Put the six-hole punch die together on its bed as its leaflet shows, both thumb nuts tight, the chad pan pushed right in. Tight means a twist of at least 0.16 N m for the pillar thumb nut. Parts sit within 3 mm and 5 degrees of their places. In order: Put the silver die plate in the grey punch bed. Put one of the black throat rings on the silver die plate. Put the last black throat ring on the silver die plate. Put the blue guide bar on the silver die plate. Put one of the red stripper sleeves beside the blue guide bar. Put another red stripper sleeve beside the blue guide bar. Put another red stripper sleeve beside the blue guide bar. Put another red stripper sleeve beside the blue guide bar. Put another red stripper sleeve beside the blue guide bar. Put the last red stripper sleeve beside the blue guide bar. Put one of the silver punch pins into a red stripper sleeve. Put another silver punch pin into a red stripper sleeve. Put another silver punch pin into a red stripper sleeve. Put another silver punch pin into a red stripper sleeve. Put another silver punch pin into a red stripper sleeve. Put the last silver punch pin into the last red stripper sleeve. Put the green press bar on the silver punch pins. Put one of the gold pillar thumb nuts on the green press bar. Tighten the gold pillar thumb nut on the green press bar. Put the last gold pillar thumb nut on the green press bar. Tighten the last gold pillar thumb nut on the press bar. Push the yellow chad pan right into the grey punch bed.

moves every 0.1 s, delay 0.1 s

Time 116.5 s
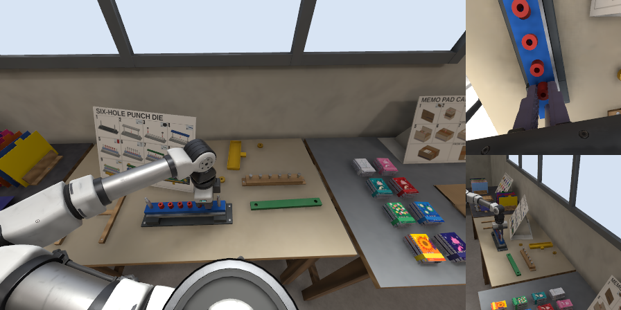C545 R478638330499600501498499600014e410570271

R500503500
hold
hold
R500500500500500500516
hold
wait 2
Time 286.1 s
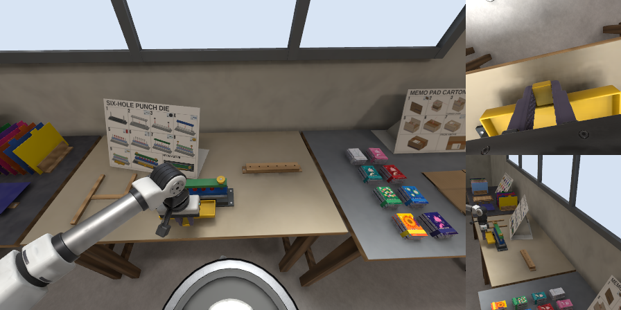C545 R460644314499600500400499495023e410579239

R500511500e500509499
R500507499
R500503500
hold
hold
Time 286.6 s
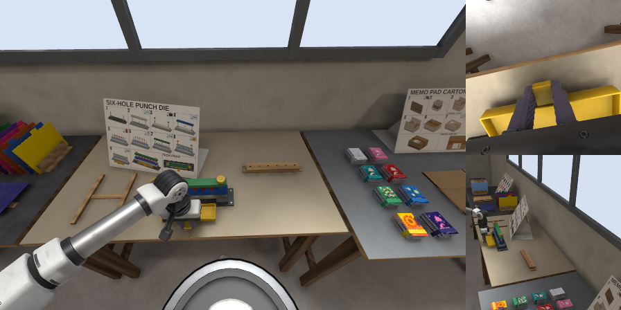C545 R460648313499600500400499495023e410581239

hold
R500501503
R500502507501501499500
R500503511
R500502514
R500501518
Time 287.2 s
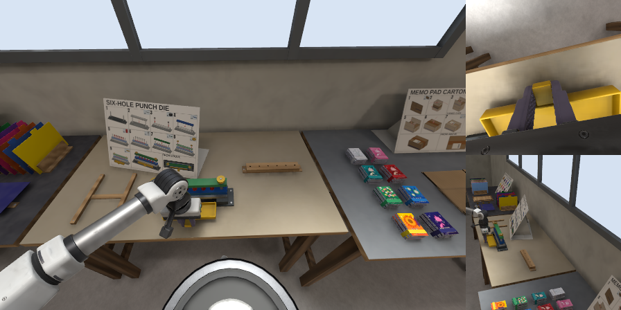C545 R460649316500600501400500496023e410582241

R499501521
R499501521
R499501520
R500500517
R500501513
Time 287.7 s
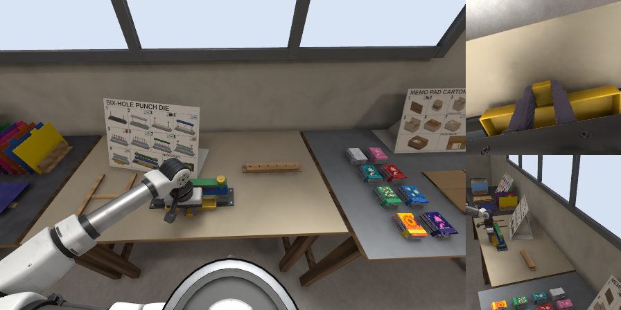C545 R460649326499600501400499496023e410582251

R500501509
R500501506
R500501503
hold
hold
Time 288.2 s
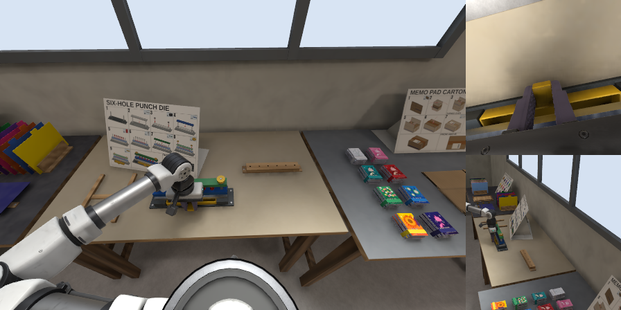C545 R460649330499600501400499495023e410582255

R500501502500500499515
hold
hold
hold
hold
hold
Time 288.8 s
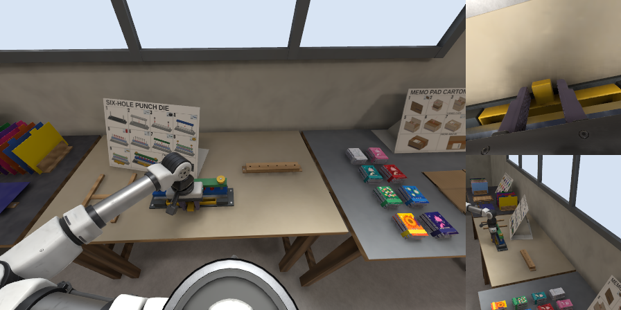C545 R461645332500600501400500496038e411578257

R500497499
R500491498
R499482496
R500473494e499490493
R500466490500500500540
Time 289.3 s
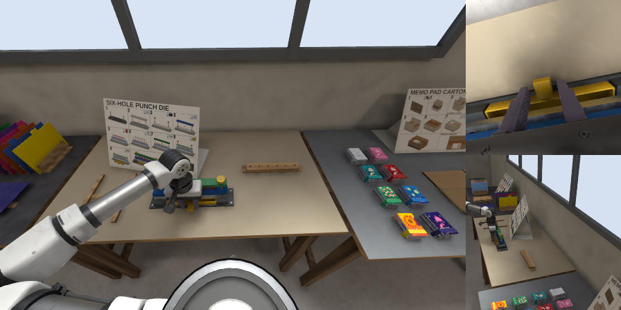C545 R460644330500600501400500495038e410580254

R500461487500500500540
R500459484500500501540
R500459483500500500540
R500464484499500500540
R500471487499500500540
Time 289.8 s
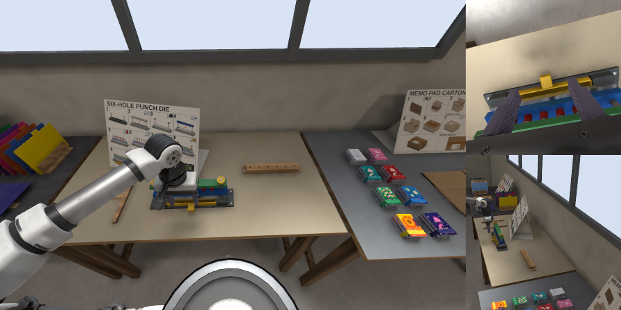C545 R460625322500600502400500495072e410573247

R501479491499500500532
R500486495
R500492497
hold
hold
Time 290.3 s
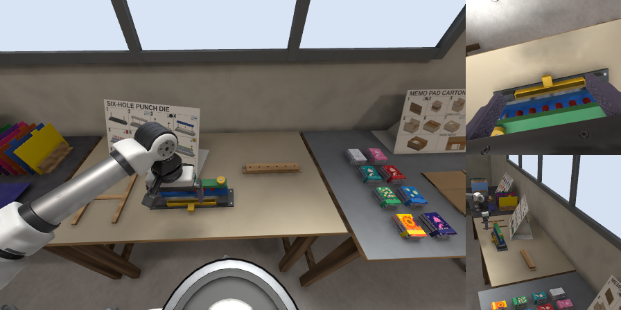C545 R460616319500600501400500495110e410567244

hold
hold
hold
hold
hold
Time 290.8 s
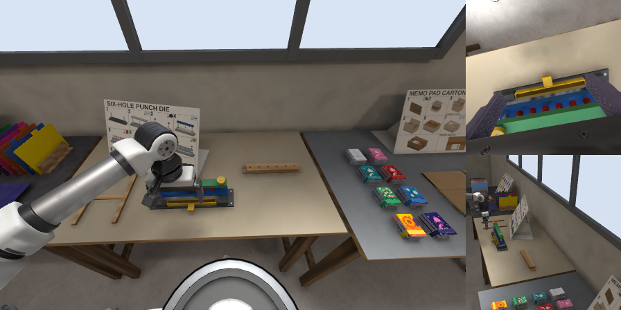C545 R460616319500600500400500495110e410567244

hold
hold
hold
hold
hold
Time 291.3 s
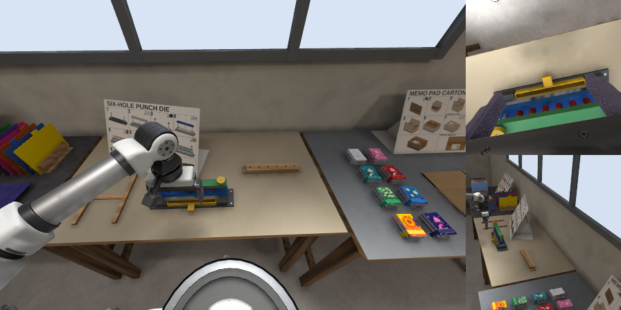C545 R460616319500600500400500495110e410567244

done
